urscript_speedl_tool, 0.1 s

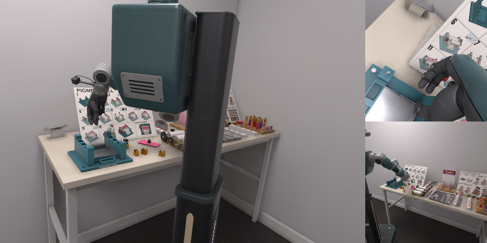R -365 268 952, 14 97 -18, -61 23 76, 22, tips 15 28 124, 24 65 125, 6 65 125, -10 40 66, -21 39 61. Base. Camera 1213, 2 24 97, 100 -9 0

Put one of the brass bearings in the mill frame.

speedl(in_tool([-0.003, -0.004, -0.022, 0.00, 0.00, 0.00]), a=5)
rq_move(185)
set_thumb([0.000, 0.000, 0.000])
set_index([0.000, 0.000, 0.000])
set_middle([0.000, 0.000, 0.000])
set_ring([0.000, 0.000, 0.000])
set_little([0.000, 0.000, 0.000])
set_base([0.000, 0.000, 0.00])
